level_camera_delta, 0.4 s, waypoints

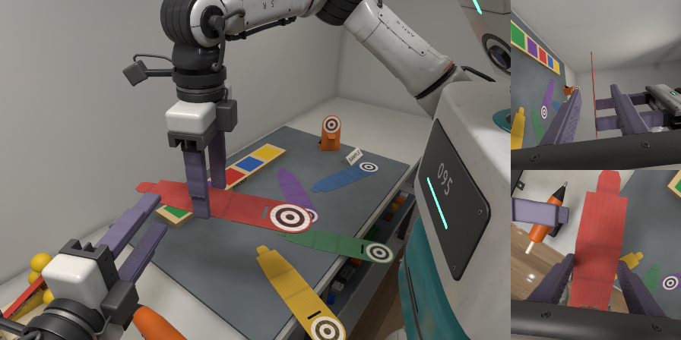R -74 313 420, -1 100 0, 22 0 97, 69. L -153 315 370, 23 -1 97, 0 -100 -1, 47. Base. Camera 1412, 0 53 84, 100 1 0

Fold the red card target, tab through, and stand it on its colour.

R500490500500501500494 L503499511500500500475 B500500500
